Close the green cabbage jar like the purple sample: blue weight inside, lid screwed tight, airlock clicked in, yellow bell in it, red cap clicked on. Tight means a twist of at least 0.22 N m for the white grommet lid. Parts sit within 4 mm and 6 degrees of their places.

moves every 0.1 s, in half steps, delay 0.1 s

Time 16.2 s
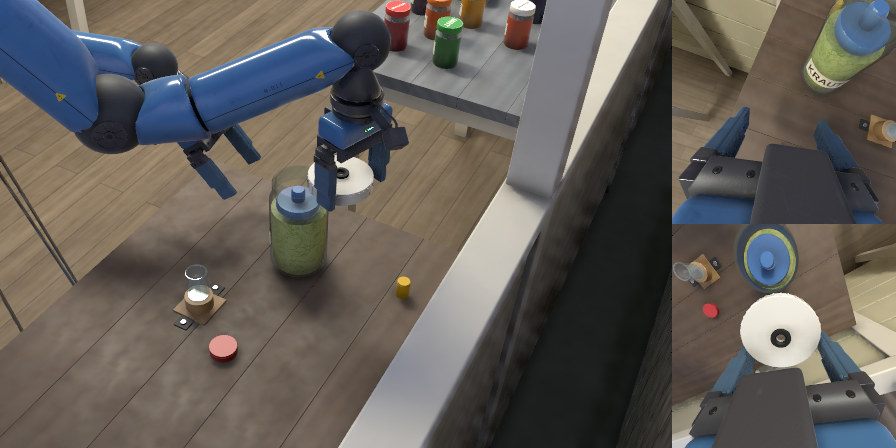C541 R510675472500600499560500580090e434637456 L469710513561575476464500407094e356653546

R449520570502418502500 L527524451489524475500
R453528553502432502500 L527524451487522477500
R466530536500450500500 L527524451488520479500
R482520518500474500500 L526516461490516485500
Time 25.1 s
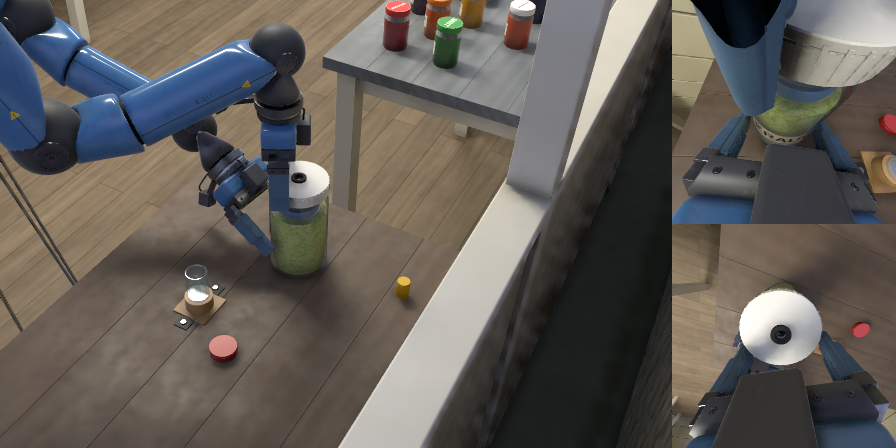C541 R485690487500600500511500401094e413647456 L489717490569554452443501418090e381648538

R522500500500460500496
R521498506
R515498506
R506500503500500500500
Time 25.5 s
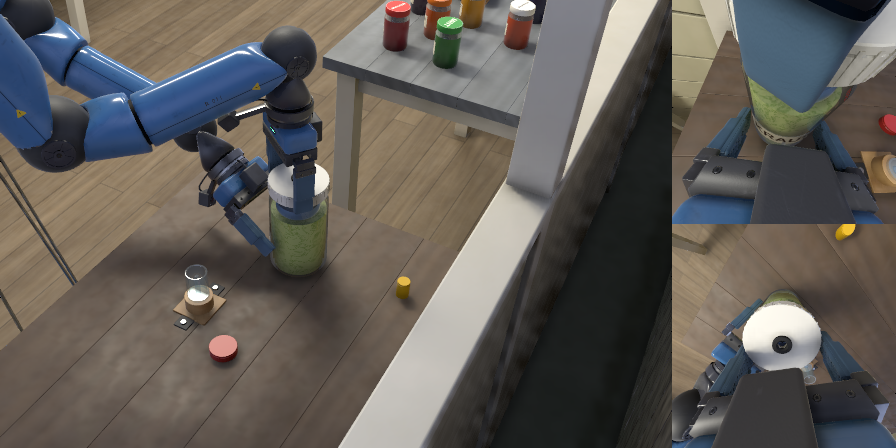C541 R490690486500600500542500409094e417646457 L489717490569554452443500418090e381648538

hold
hold
R502500504500510498500
R502500504500530498500
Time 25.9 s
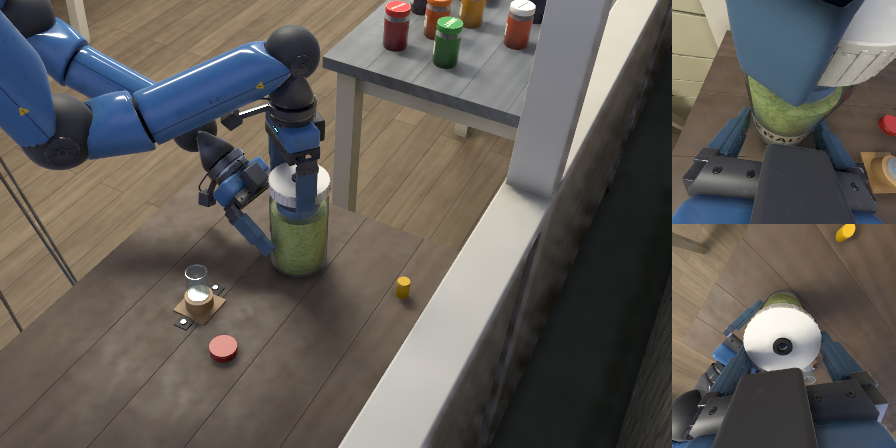C541 R490690486499600500541500409093e417646457 L489717490569555452443500418090e381648538

R503500506500556498500
R503500510500582498500
R505500510500598500500
R505500510500602500500
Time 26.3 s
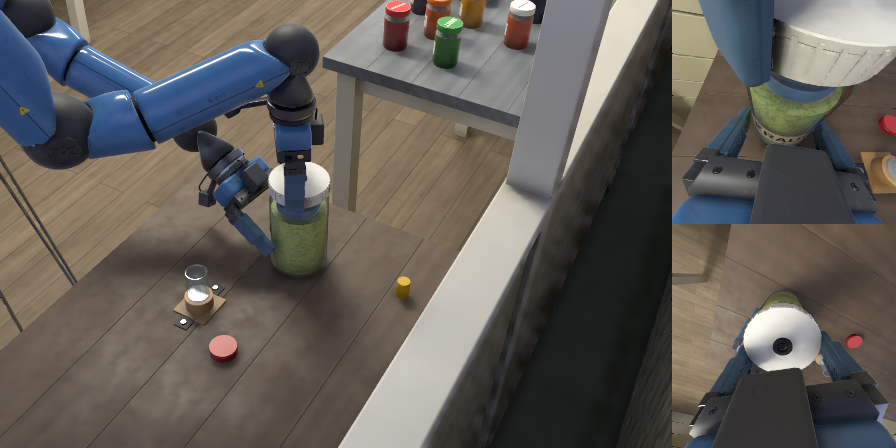C541 R489690487499600500503500400093e417646457 L489717490569554452443500418090e381648538

R507502509500604498500
R507502507500604498500
R509500505500604498500
R511500505500602500500
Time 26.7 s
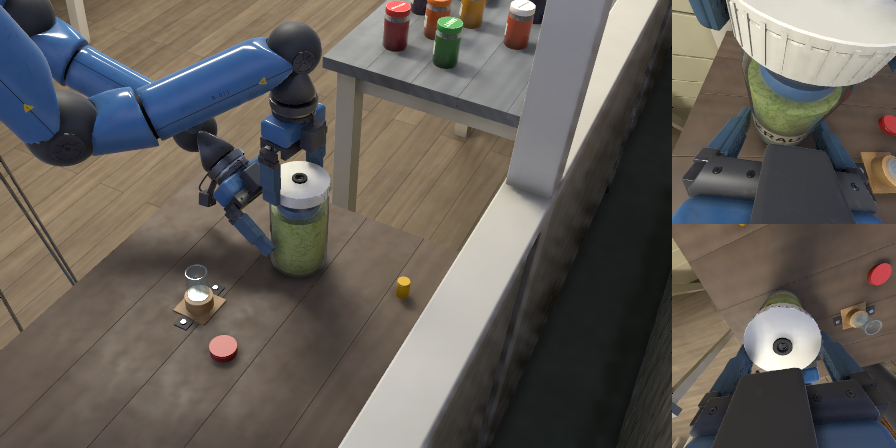C541 R490690489500600500425500433093e418645459 L489717490569554452443501418090e381648538

R510500503500604500492
R510500501500604500500
R508500499500592500500
R508500497500574500500
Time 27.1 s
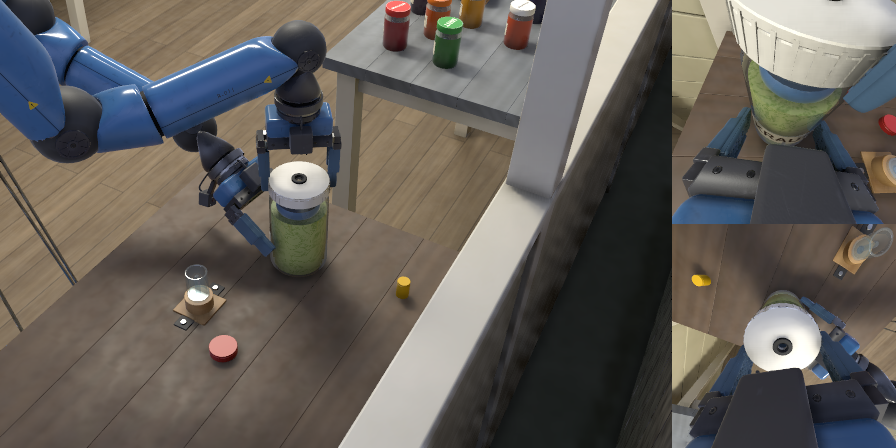C541 R492691490500600500400500496093e420644459 L489717490569554452443501418090e381648538

R506500497500554500500
R504500496500538500500
R502500498500524500500
R500500498500512500500
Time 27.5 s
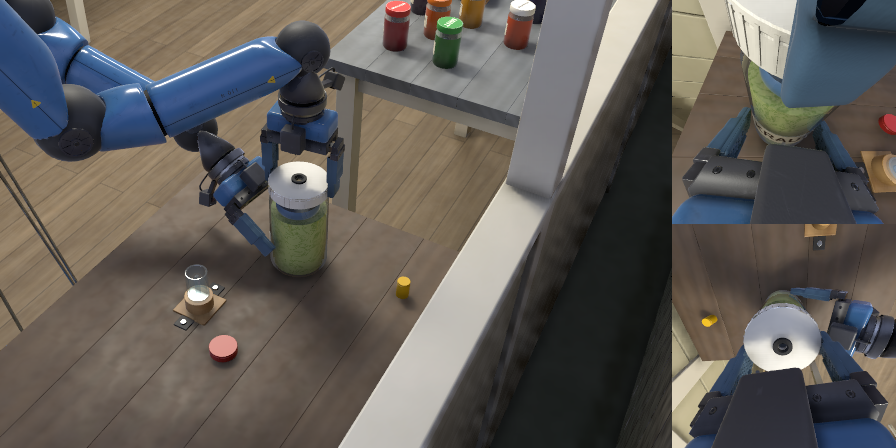C541 R494691490500600500408500540093e421644459 L489717490568555452442501419090e381648538

hold
hold
R500500498500512500500
R500500496500522500500
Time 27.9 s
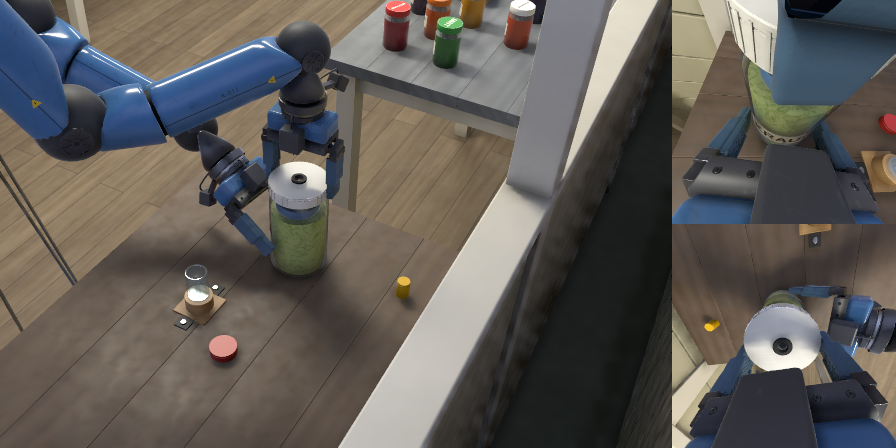C541 R494691490500600500409500542093e421644459 L489717490568555452442501419090e381648538

R502500496500526500500
R502500500502526500500 L502500500500496500490
R498500500502518500500
hold
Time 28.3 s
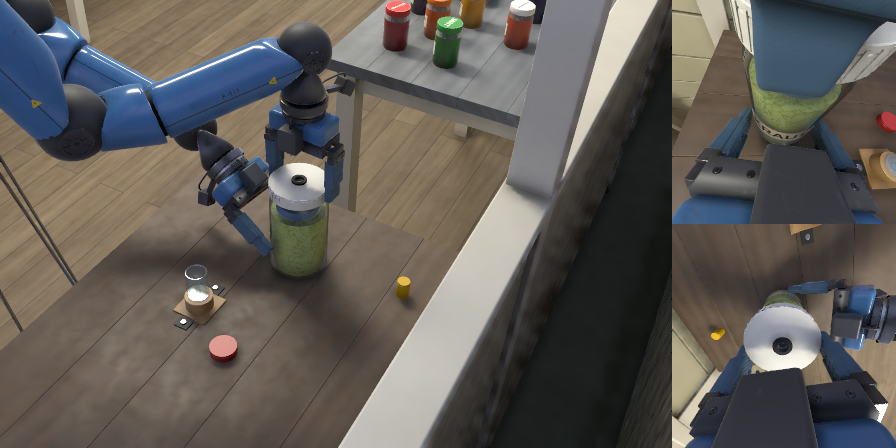C541 R494691489500600500417500555093e421644459 L488717490567555451441500419087e380648539

R498500504
L508500501500494498504
hold
hold
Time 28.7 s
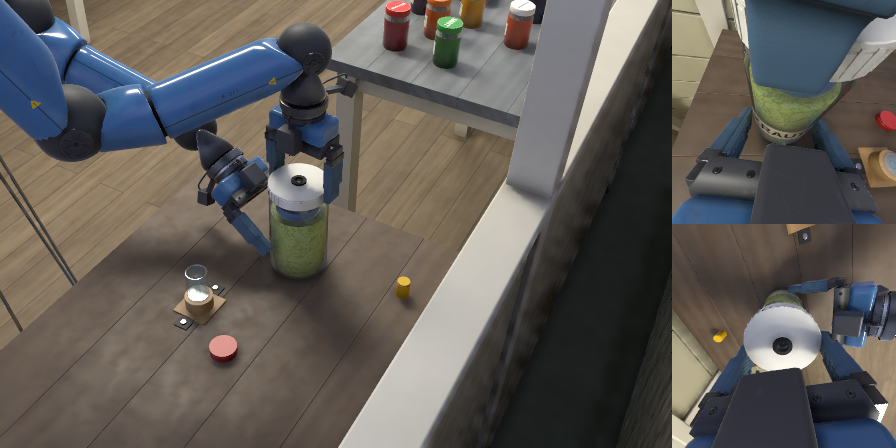C541 R494691489500600500417500556093e421644459 L488717490568555451441500419087e380648539

R498500504500504500510 L508500501500496500510
hold
R498500504
L502500502
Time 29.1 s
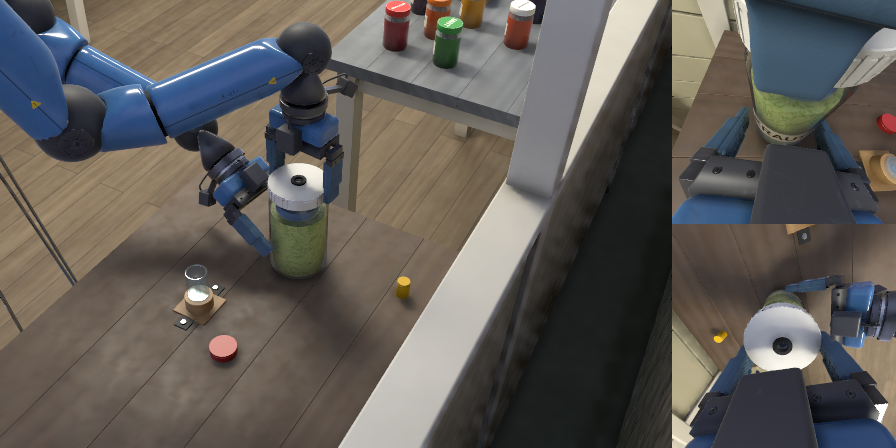C541 R494691489500600500418500557093e421644459 L489717489568555451442500419094e381648538

hold
hold
hold
hold
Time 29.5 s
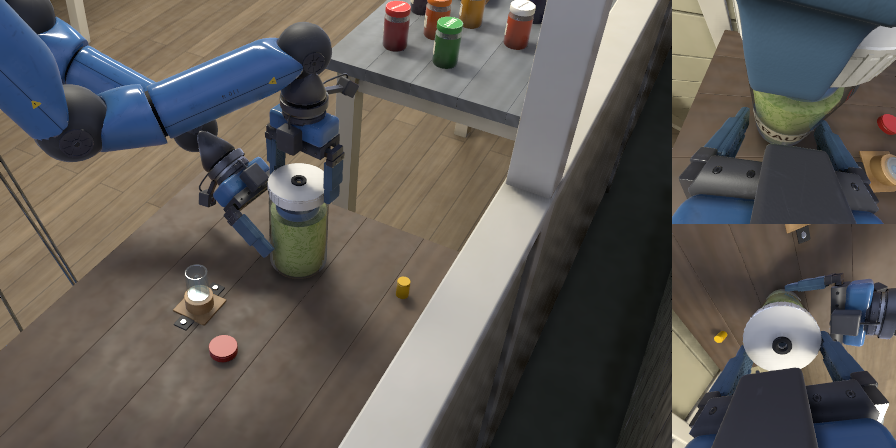C541 R494691489501600500418501558094e421644459 L489718489568555451442500419094e381648538

hold
R496474502502500502500 L482500516
R496452496500494504468 L461498530
R496456462496468502500 L450490536
R492478424492440503500 L452476537502500502500
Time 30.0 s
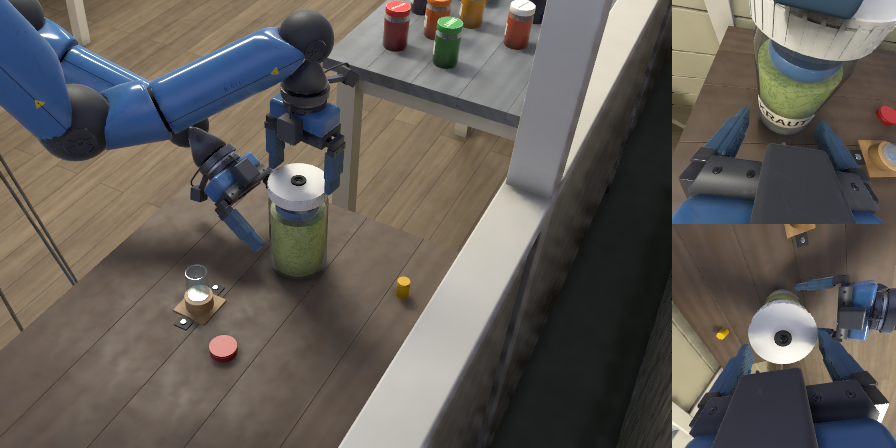C541 R494684486499600499413500549094e422643458 L482717495568555452442500418094e371651542

R484500407490424503500 L460452541505500506500
R478512404488416503500 L473428547507500509500
R468520413486412502500 L482420552509500511500
R458524426486408498500 L484418556509500513500
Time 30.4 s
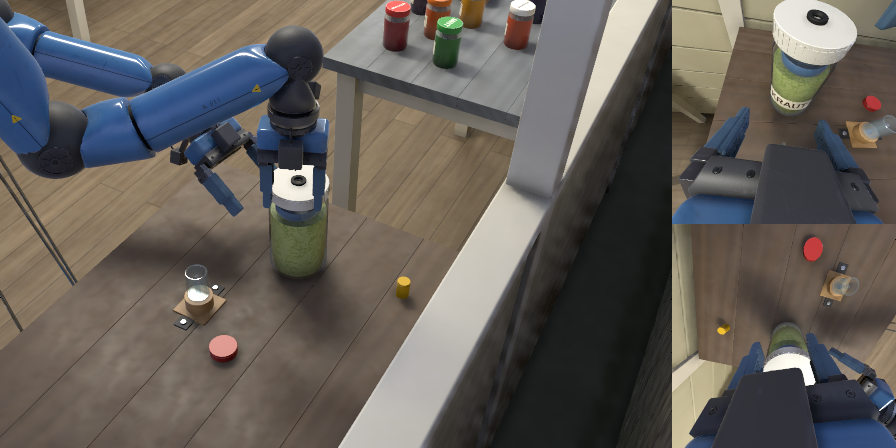C541 R489686465501600491401500488062e414648452 L475703505565561455442501418094e359653546

R444526446487408495500 L486418558507500513500
R433528461487410493500 L488422558507500511500
R427532478489410491500 L491438551507500509500
R425536492491408491500 L494460539505500506500
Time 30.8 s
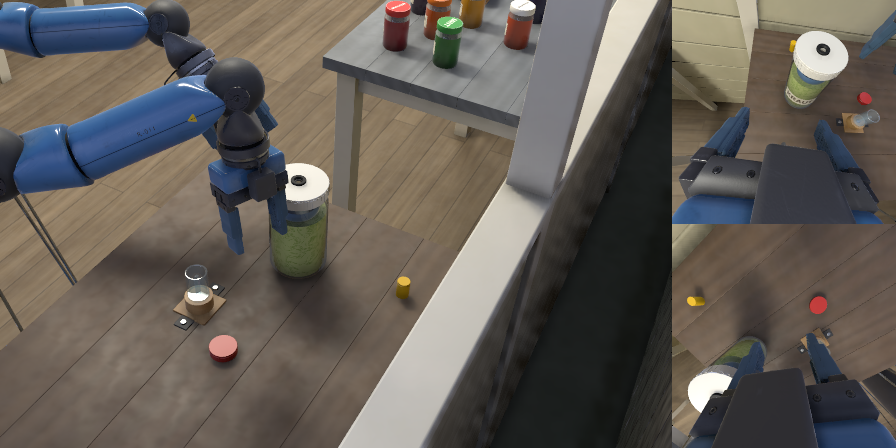C541 R475692456515598487432501427062e391653445 L472687518559569459442500418094e358653546

R420540507493410489500 L498480520
R421544517495414489500 L501494506
R437546517497428490500
R457542515499448492500
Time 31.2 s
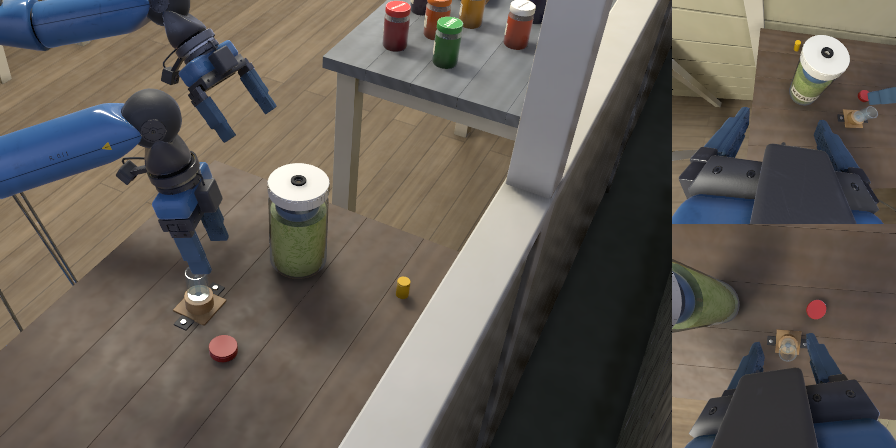C541 R458702459528596497489500401062e365651438 L471684521558570459442501418094e358653547

R479526508502474496500
R494510505 L502500500500500502500
R500502500500500500500
hold
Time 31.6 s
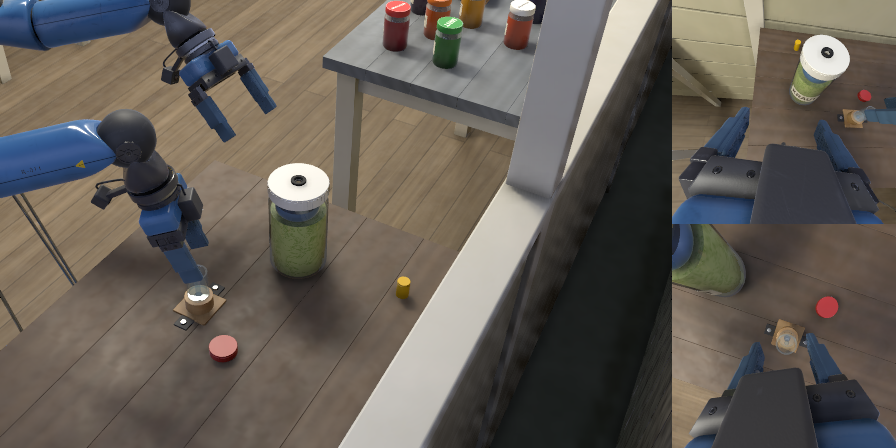C541 R456705460531595501501501400062e361650437 L472684521558571459442500418094e358653547

R500500500 L498500500
R502506498
R504516496498500500500
R502526496
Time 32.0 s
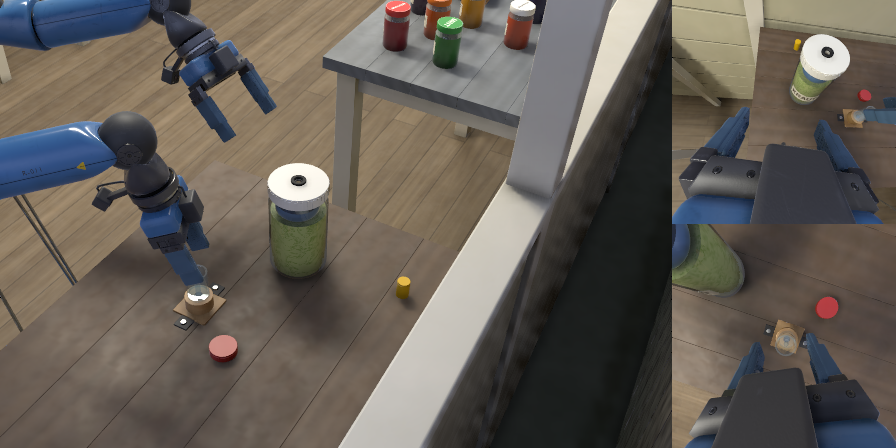C541 R456707459531595500501500400062e361650437 L471684521558571459442500418094e358653547

R500532500
R500534500
R500532500500500500460
R500526500500500500460
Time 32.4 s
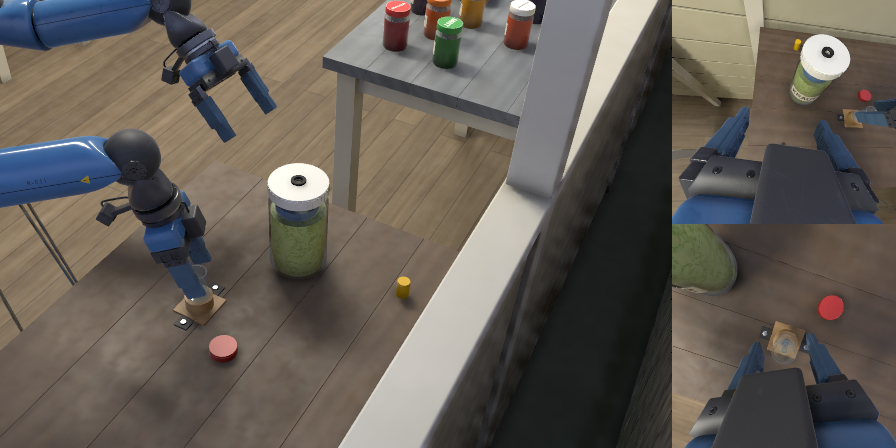C541 R456714459530595500501500400062e362650438 L472684521558571459442500418094e358653547

R500518500500500500460
hold
R500502500500500500460
R500500500500500500460
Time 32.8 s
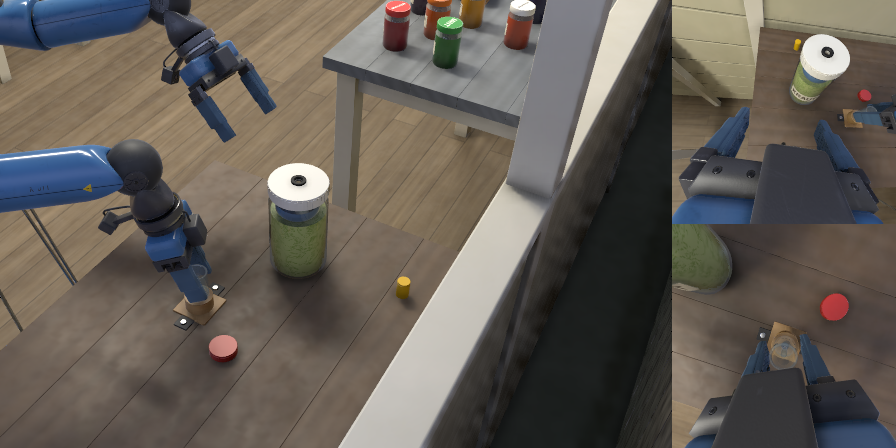C541 R456717459530595500501500400038e362650438 L472684521558571459442500418094e358653547

R498500500500500500466
hold
hold
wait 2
R500474500
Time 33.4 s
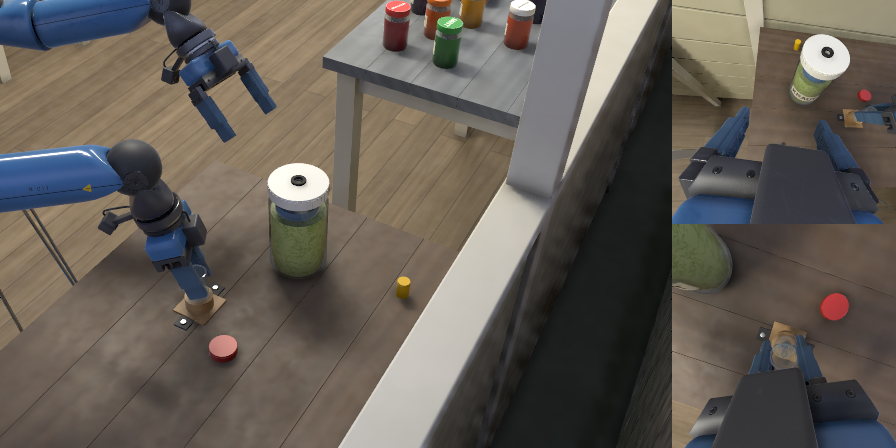C541 R456717459531595500501500400033e362650438 L472684521558571459442500418094e358653547

R500448500
R502430502502496500500
R507418505502492500500
R517410512500488500500
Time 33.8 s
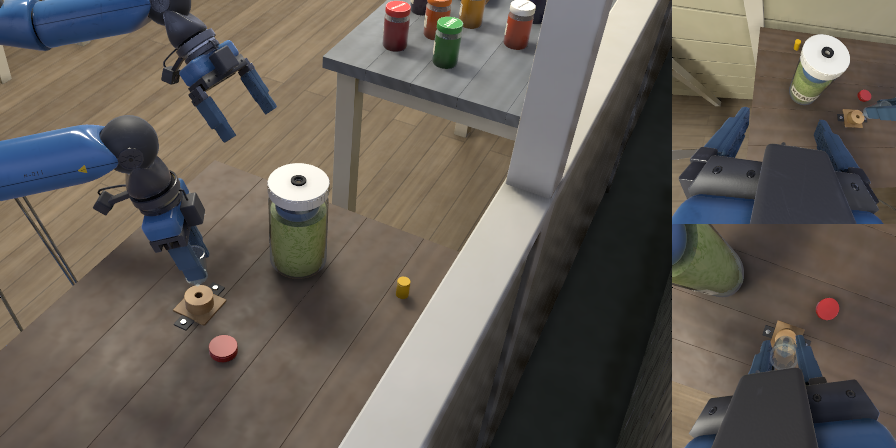C541 R457702460531595502504501400033e362650438 L472684521558571459442500418094e358653547

R528408521498486500500
R537412528498486500500
R546418533500484500500
R555426540500482500500
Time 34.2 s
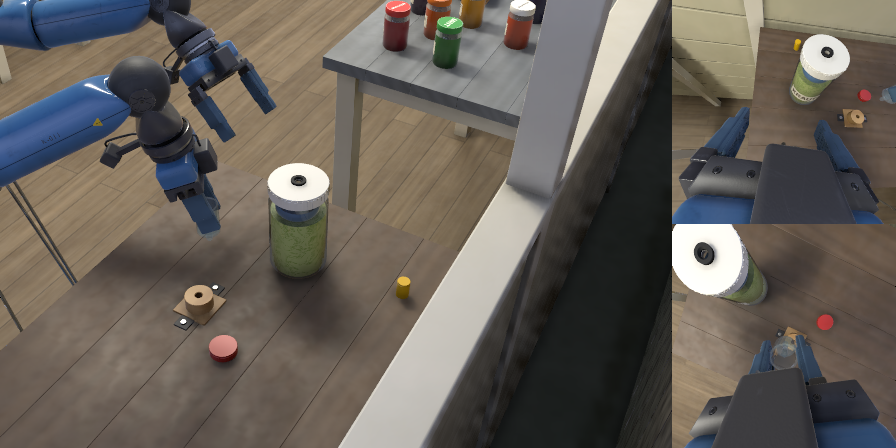C541 R465682465531595505515500401033e374652441 L472684521558571459442500418094e358653547

R561434546500484500500
R568444549500484502500
R572454553500484500500
R576468556502484500500
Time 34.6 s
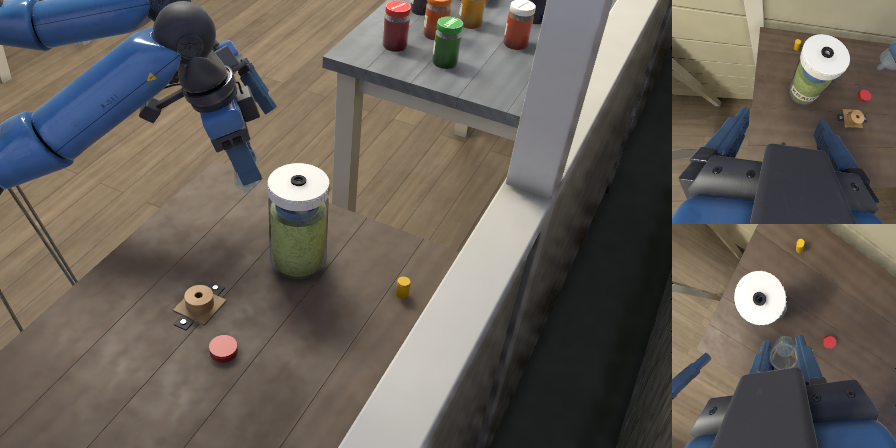C541 R479670476529595508528500404033e396652448 L472684521558571459442500418094e358653547

R575484556502486500500
R559506544500490498500
R537524528500492498500
R517520512
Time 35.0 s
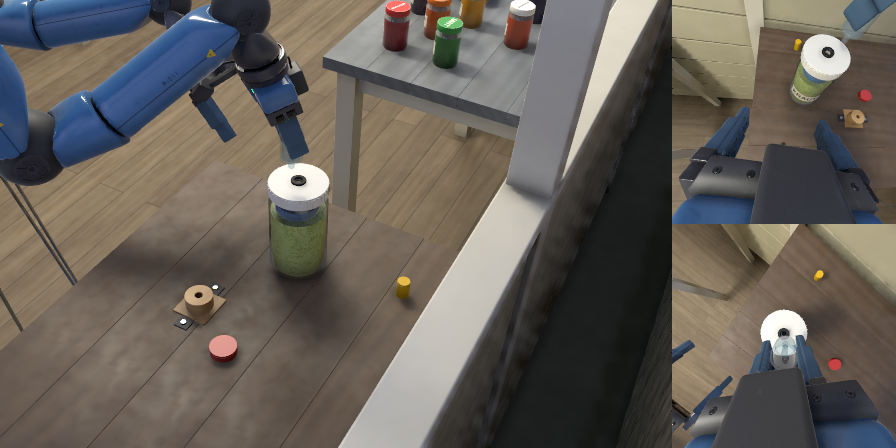C541 R493671486528595511536500407033e409649454 L472684521558571459442500418094e358653547

hold
hold
R498500498
hold
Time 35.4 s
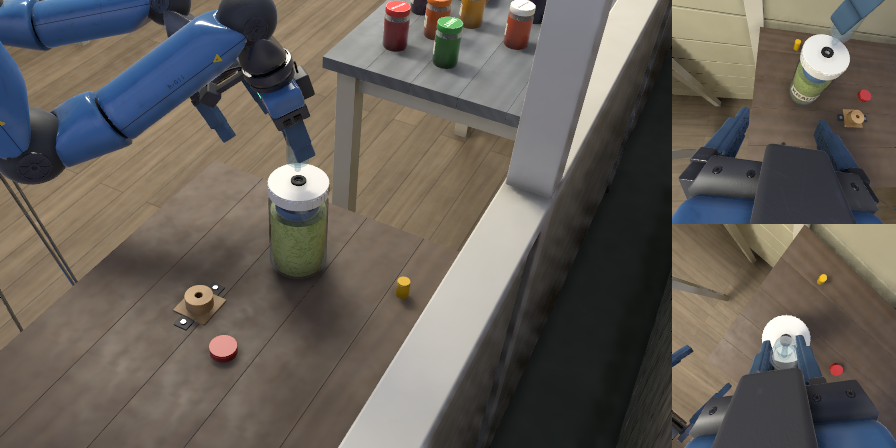C541 R493671486529595511537500407033e409649453 L471684521558571459442500418094e358653547

hold
R502508500
R502516502500500502500
R500520502
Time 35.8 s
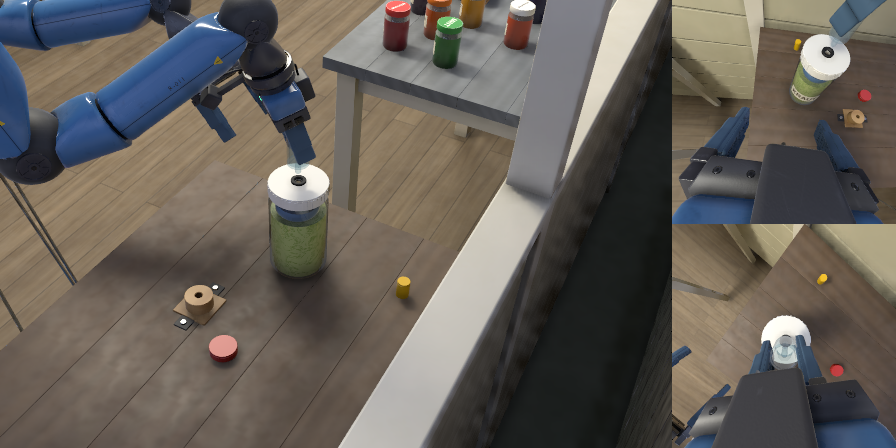C541 R493673487528595511537500407033e408649453 L472684521558571459442500418094e358653547

R500522500
R500524500
R500526500
R498528500
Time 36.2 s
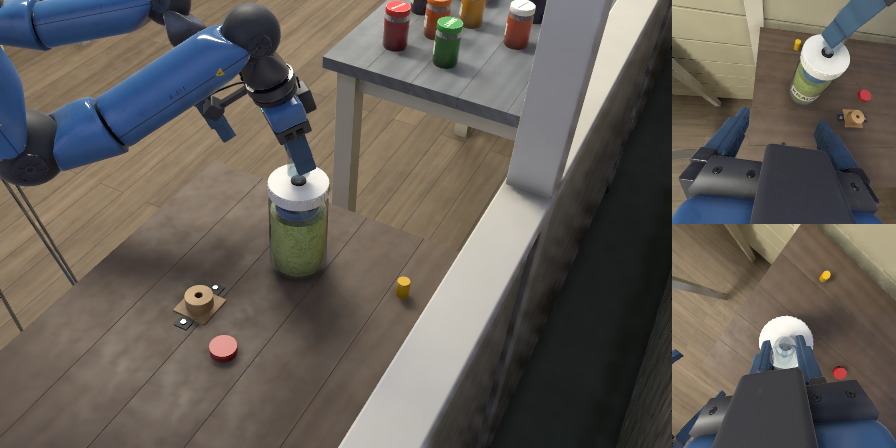C541 R494679487528595511537500407033e407649453 L472684521558571459442500418094e358653547

R498526500
R498528498
R498536498
R498538498
